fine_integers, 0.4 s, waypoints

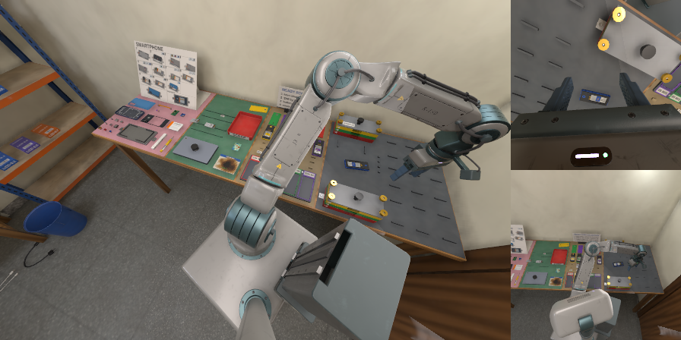R -243 -454 197, 1 0 -100, 65 76 0, 69. Base. Head -51 57. Camera -33 96 691, 34 -42 -84, -78 -63 0
-24287,-45375,19679,10809,29418,16,6947,0,0,0,-8939,10014

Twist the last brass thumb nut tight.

-24193,-45812,20079,9385,29903,24,6947,-11,-1,6,-8943,10014
